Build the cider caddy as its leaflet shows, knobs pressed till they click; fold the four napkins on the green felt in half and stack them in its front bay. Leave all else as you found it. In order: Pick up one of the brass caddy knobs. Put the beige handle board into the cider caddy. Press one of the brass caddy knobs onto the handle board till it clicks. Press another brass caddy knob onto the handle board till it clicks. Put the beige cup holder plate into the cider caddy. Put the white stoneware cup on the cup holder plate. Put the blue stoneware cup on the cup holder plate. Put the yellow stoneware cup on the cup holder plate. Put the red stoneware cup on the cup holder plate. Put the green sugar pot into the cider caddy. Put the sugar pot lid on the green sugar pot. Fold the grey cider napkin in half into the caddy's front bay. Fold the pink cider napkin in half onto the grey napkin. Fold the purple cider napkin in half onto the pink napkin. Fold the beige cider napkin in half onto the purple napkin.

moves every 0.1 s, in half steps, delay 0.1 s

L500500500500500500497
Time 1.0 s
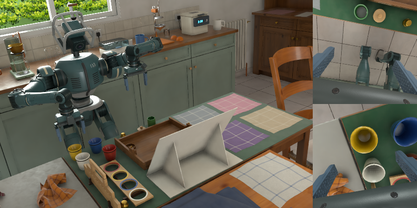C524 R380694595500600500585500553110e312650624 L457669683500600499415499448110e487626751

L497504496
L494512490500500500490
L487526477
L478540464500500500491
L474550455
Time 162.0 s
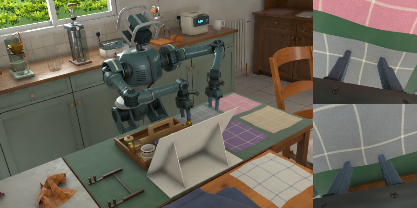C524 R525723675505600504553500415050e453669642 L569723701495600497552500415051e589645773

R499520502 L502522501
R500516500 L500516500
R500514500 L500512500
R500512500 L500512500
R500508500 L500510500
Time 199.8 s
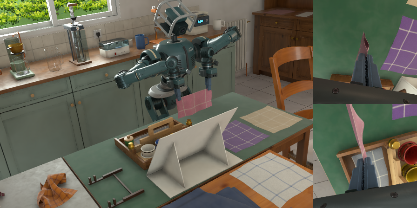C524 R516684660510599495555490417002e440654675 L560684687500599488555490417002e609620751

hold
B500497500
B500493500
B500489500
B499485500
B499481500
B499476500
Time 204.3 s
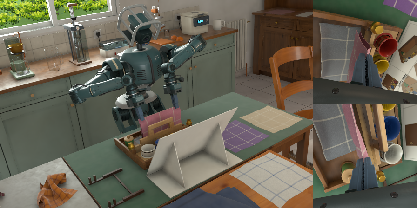C524 R467689613523595477553468422002e383656641 L511688641513595470553468421002e551620715

R512518477493500496500 L515518481494498495500
R510518480493500496500 L515518483494498495500
R508516484495502497500 L512518486496500495500
R506514489496502498500 L509516491496500498500
R501514494 L506516497
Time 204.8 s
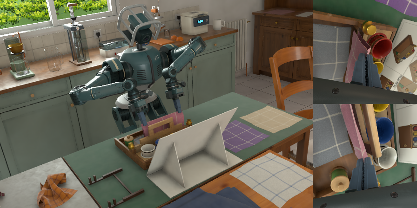C524 R470693608526592472552462423002e384659640 L514693636516592465551462423002e550623713

R498514499498500499500 L502514501
R497516501 L501516503
R496518503 L500516504
R494518503 L498518508
R491518509 L494518511
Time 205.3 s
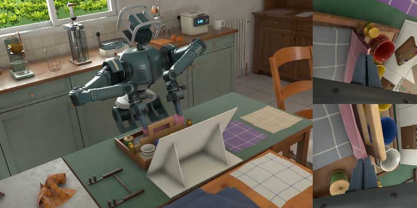C524 R470698608527592471552461424002e383660641 L514697636516592464552461424002e550625713

R489516512 L493518514
R488516514 L491518518501500498500
R485516517 L490518520e494494499
R484518519 L487518520
R484518519498500499500 L486518522498500499500
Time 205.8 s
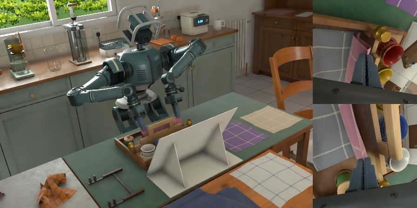C524 R467703613527592471551461424002e379661643 L511702641516592464551461423002e549624712

R485518519 L488518523
R484520521 L488518523499498497500
R483520520497502501500 L486520522499498497500
R483520520 L486520522499500497500
R483520520498500499500 L486522522498500499500
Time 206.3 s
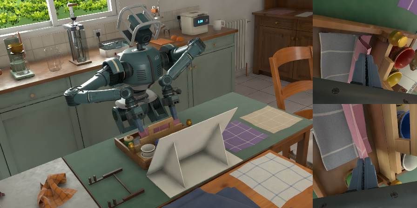C524 R463708618527591469551459424002e374662646 L507708646518591463551459424002e548624712

R484522519 L486522522498500499500
R484522519498500499500 L486522522
R485522519 L489522521499500497500
R485522519498502499500 L489522521
R486522518 L490522520
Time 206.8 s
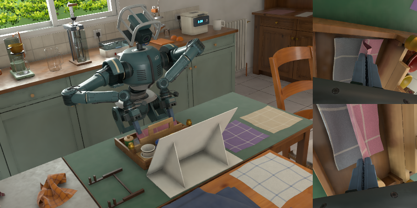C524 R460713623528591468551458425002e370662649 L504713651518590461550458425002e547625711

R485522515 L488522519498500499500
R488520514498500499500 L489520517
R488520514 L492520516
R488520514 L492520516
R490518511 L494518512
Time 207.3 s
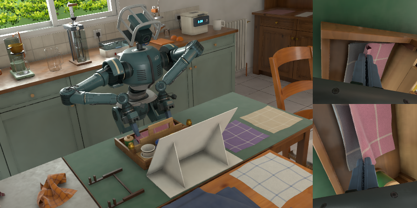C524 R457719628529590467550457425002e367662652 L501718656519590461550457425002e545627709

R491516509 L494518511e488502494
R492514507 L495516509e489502494
R494512503 L496510507
R496508503 L500506504
hold
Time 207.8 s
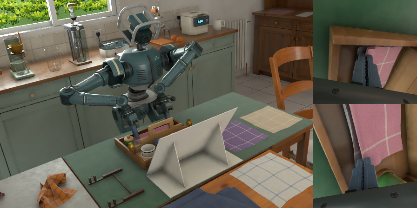C524 R456723630529590467550457425002e365663654 L499722658519590460550457425002e543628707

hold
hold
R498500499500500500510 L501500503501498498510
R498500499500500500507 L501500503501498498507
L498500499500500500500
hold
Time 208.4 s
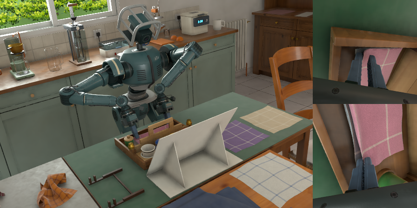C524 R455723630529590468550457425002e365663654 L500722658520590461550457425009e543628707

L500500500
hold
R500500500500500500510 L500500500500500500510
hold
hold
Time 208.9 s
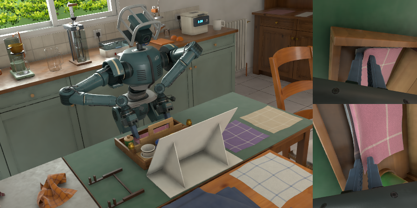C524 R455723630529590467550457425018e365663654 L500722658519590461550457425018e543628707

hold
R500498500
hold
R499494502 L499494502
R497490505 L497488505
R495484506502500501500 L496484507502500501500
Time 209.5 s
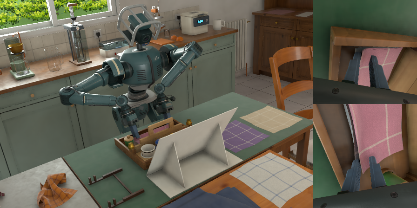C524 R455722630529590467550457425018e365662654 L499722658519590461550457425018e543627708

R494482508 L494482508
R495482509502500501500 L494480508502500501500
R495482509502500501500 L495480509502500501500
R495476506504500505503 L496478507503500504503
R495470506508500506500 L496472507506500505500
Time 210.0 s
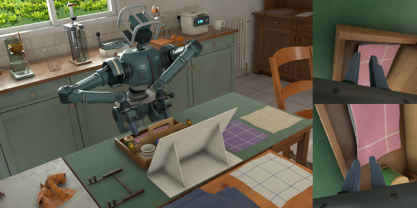C524 R454717632528591469551459424018e364661655 L498717661518591462551459424018e545624710

R494464503512500508508 L498464508512500506511
R492456503515500510500 L501454507517500511500
R493456501515500510504 L502456505517500511504
R495464502513500509500 L502464505513500509500
R497478501509500505500 L500478504508500506500
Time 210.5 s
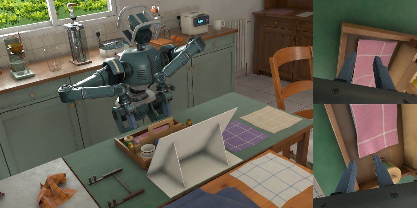C524 R452707633521595479553471421033e366659653 L498707662511596473553471421033e549622714

R500490500
hold
hold
L500500500
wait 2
B502503500
B505509500
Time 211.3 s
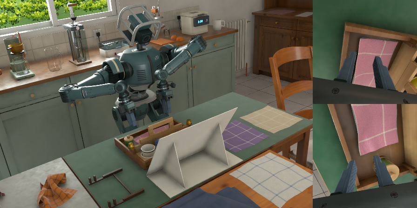C524 R452704633519597483554475420033e367659652 L498704663509597476554475420033e551622715

R500500500 B508515500
B511521500
B514526500
B516530500
B517532500
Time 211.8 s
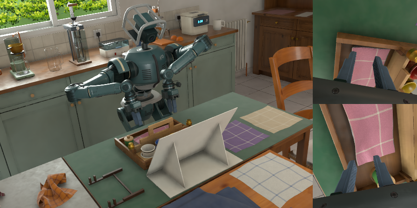C524 R463704634519597483554475420033e380659653 L510704664509597476554475420033e565622716

B518534500
B519535499
B519535499
B518533500
B516530500
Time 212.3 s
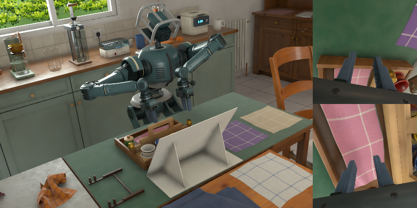C524 R482704636519597483554475420033e398659655 L529704666508597476554475420033e582622718

B514526500
B512522500
B509516500
B505510500
hold
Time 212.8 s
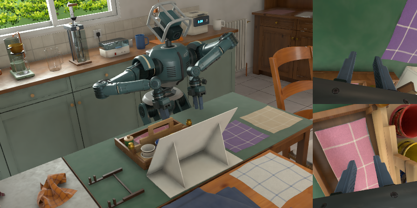C524 R498704637519597483554475420033e413659656 L544704667508597476554475420033e598622719

hold
hold
hold
hold
R505498503 L505498503
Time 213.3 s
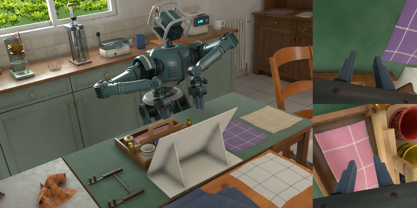C524 R499704638519597483554475420033e414659656 L545704667508597476554475420033e598622719

R514496507 L512496506
R527492514502500501500 L526492511502500501500
R537488519504502502500 L536488517504502502500
R549484523505502503500 L547486522504502502500
R554482526 L554484526505500503500
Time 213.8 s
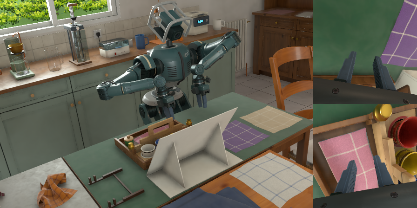C524 R504703640518597484554476419033e419660652 L550702670508597477554477419033e603621723

R558482528503500504500 L557484525505500503500
R558484528504500505500 L555484524505502503500
R559484521505502503500 L557486521505502503500
R558486514505502503500 L557488512504500505500
R561490504504502505500 L558492501504500505500
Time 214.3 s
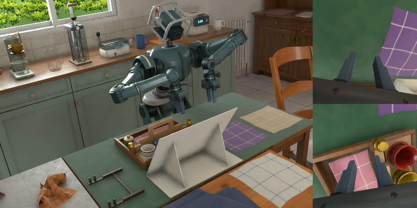C524 R521698648515598488553482417033e443662641 L567698676504598481553482417033e618622738

R561496496504502505500 L561496491504502505500
R564500486504502505500 L563500483506502505500e520514522
R565500480504502505500 L562500480506502505500
R562500476506502505500 L560502475506502505500
R559504474506500505503 L558504471504502505503
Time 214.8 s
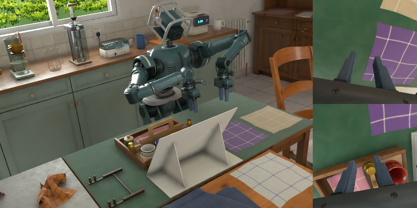C524 R538697645510599493553488416033e463662638 L584697673499599486553489416033e623627743

R555508468504500505500 L552508466504500505500
R550512460503502504505 L546512459504500505504
R544516455503500504500 L540518453
R540520449504500502503 L537520450504500502503
R538522445 L537522447504500502500
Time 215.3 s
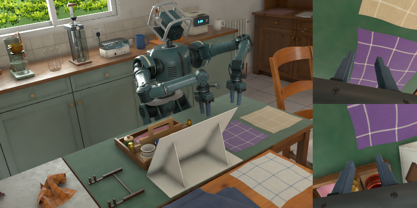C524 R552700634505600497553495415042e477662638 L597700662495599490553494415043e622634736

R536522444502500501504 L535522446504500502503
R537522447504500502500 L534522448504500502500
R536520449504500502500 L534520448504500502503
R534518452502500501500 L532518451
R528514458502500501503 L527516460502500501500
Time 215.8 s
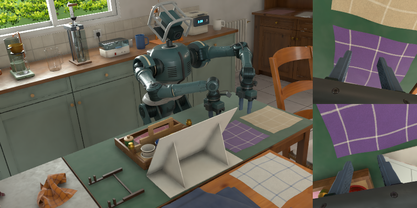C524 R561705621503600501552499415046e487661641 L605705648493600494552499415049e616641726

R519510472 L518512473
R511508483 L511506483
R505504491 L506500492
hold
hold
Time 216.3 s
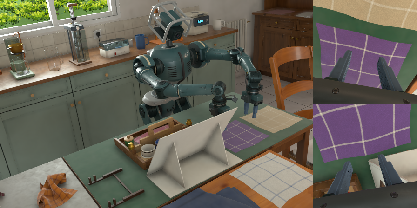C524 R566708614503600502553500415049e496660644 L610708642492600495552500415049e610646719

hold
R500506500 L500506500
R502514501 L501514498
R501528503 L503528499
R499538502 L502538501
R500542500 L502542501
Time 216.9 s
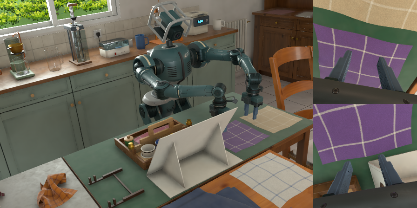C524 R566711614503600502553500415049e496662644 L610711642492600495553500415049e610647719

R502544501 L502544501
R502542501 L500542500
R499538502 L500540500
R499530502 L500530500
R500524500 L500522500
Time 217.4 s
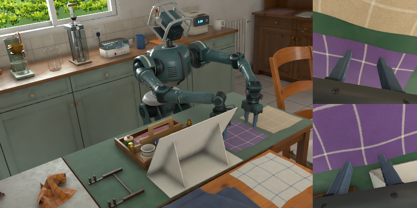C524 R566723615503600502553500415049e496668645 L610723642492600495552500415049e610654718

R500518500 L500516500
R502514501 L500516500
R502512501 L500514500
R500512500 L500512500
R500510500 L500510500
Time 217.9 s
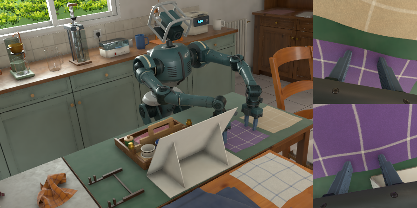C524 R566728615503600502552500415049e496670645 L610728642492600495553500415049e609657718

R500508500
L500510500
hold
hold
R501504498500500500493 L500510500502500501494
hold
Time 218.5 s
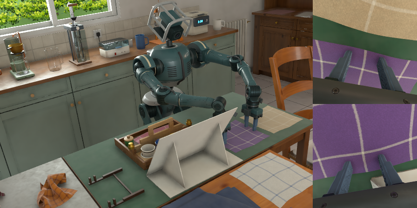C524 R566728615503600502552500415049e496670646 L610728642493600495553499415048e609657718

hold
hold
R501504498500500500495 L499510502502500501494
hold
hold
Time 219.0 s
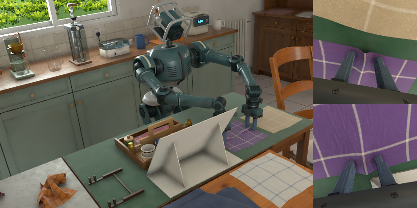C524 R566728615503600502552500415038e497670646 L610728641493600495553499415037e609657717

hold
R500504500500500500494 L498508504502500501494
hold
hold
hold
R501504498500500500494 L499508502501500503495
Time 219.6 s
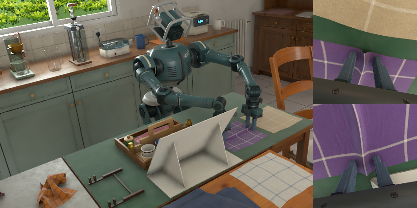C524 R566728615503600502553500415032e496670646 L610728641493600495553499415032e609657718

hold
L499508502502500501500
hold
R500504500500500500495 L499508502502500501493
hold
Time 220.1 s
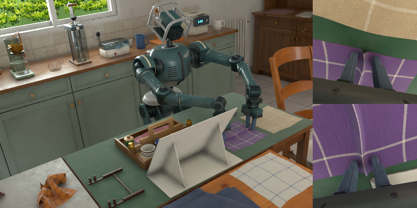C524 R566728615503600502553500415026e497670646 L610728641493600495553499415027e609657717

hold
hold
R501502498500500500494 L499508502502500501495
hold
hold
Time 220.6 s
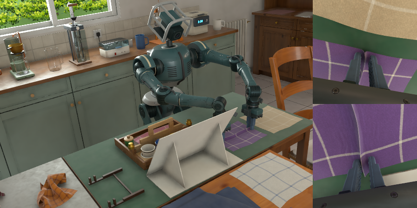C524 R566728615503600501553500415015e497670646 L610728641493600495553500415016e608657717

hold
R500502500500500500495 L499508502502500501494
hold
hold
hold
R500502500500500500497 L500508504500500500497
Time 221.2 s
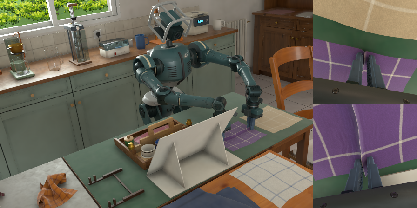C524 R566728615503600501553500415010e496670646 L610728641493600495553500415010e608657717

hold
R501502498 L501508503502500501503
hold
R501502498500500500495 L502508501500500500495
hold
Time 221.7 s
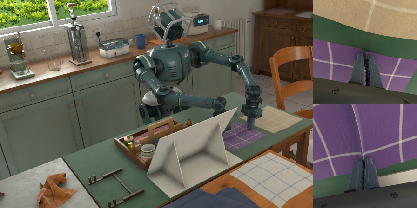C524 R566728615503600501553500415002e496670646 L610728641493600495553500415005e609657717

hold
hold
R500502500
hold
hold
hold
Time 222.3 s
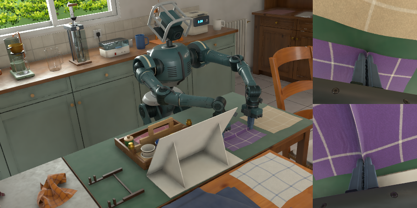C524 R566728615503600501553500415002e496670646 L610728641493600495553499415002e609657718

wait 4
R501504498
hold
hold
R500502500 L502504501
R500498500 L502502501
R501492498 L502496501
R501486498 L500488500
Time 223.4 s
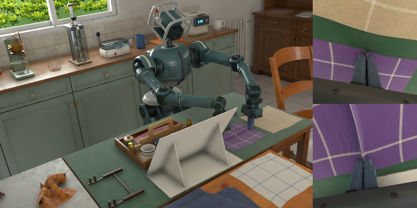C524 R566728615503600501553500415002e496670645 L610728641493600495553500415002e609657718

R500480500 L500478500
R499474502e499494497 L499474502e502478501
R499468502e500486496 L499470502
R500466500e500480496 L500464500
R497462501e497478494 L499460502
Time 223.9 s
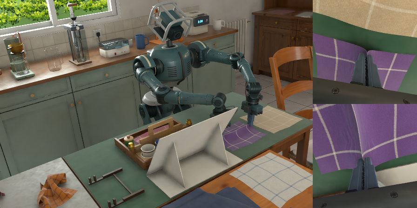C524 R566721615503600501553500415002e496666645 L610721642493600495553500415002e610651718

R496458503 L499458502
R498454504 L499454502
R498452504 L498452504
R498452504 L498450504
R498450504 L498450504
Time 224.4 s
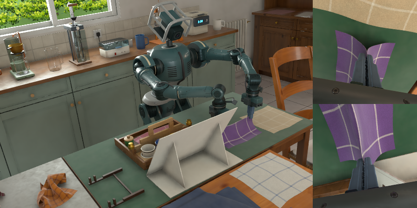C524 R565709615503600501553500415002e494660643 L610709642493600495553499415002e611644720

R498450504 L498450504
R498452504 L498452504
R497454505 L497452505
R495454506 L494454508
R488460514 L487460516
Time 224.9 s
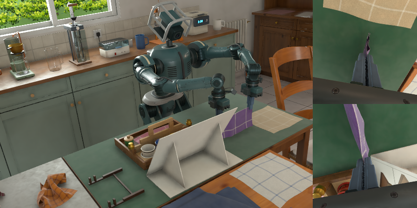C524 R565697616503600501553500415002e494655643 L609697643493600495553500415002e611639722

R482464522 L481466524
R473470531499498497500 L472472533498500499500
R467476537 L466476539497498496500
R462480543497498496500e447492484 L461478545497498496500
R460482547e441488487 L458482546
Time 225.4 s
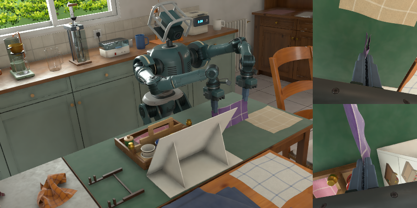C524 R558687624504600500553498415002e483652639 L602687652495600493553497415002e617630731

R457482548499500497500e445490489 L457484548498498499500e514470539
R458482546499500497500e447486493 L457482548497498496500
R460480547497498496500e448476496 L458480546497500496500
R459482549497498496500e452480497 L458482546497500496500
R460484547499498497500 L461482545497498496500
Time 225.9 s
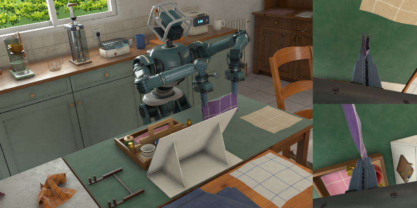C524 R548683636508600497554493416002e471648638 L592683664497600491554494416002e620623739

R461484545499498497500 L461484545
R467486537 L466486539498498499500
R474488529498500499500 L473488531
R483492520 L483492520
R489496512 L490496511501500498500
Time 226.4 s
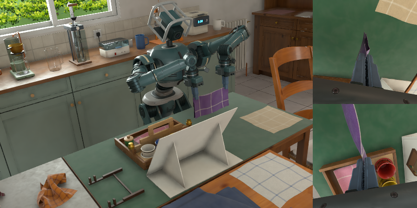C524 R538679647510599495555491417002e461646638 L582678675500599489555491417002e621618746

R495498504 L495498504
L497500501
hold
hold
hold
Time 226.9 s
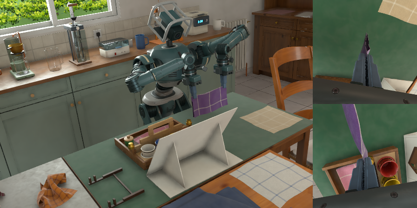C524 R537678649510599495555490417002e460646638 L581678676501599489555491417002e620617746

hold
R499498502 L500500500498500499500
hold
hold
hold
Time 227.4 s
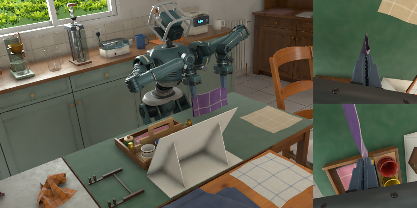C524 R536678649510599495555490417002e460646638 L580678676501599488555490417002e620617746

hold
hold
hold
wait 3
B500499500
B498496500
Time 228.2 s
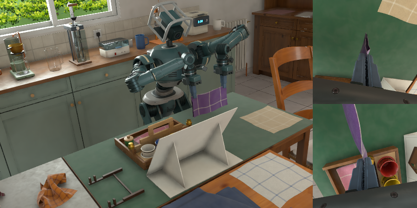C524 R536678649510599495555490417002e460646638 L580678676501599488555490417002e620617746

L500500500 B495491500
B492485501
L497500501500500500500 B490479501
L498500499 B487474501
B485470501
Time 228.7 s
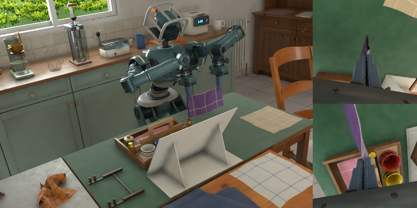C524 R528678648510599495555491417002e454646637 L572678676501599488555490417002e614617746

B484467501
B483466501
L500500500 B483465501
B483465501
B484466501
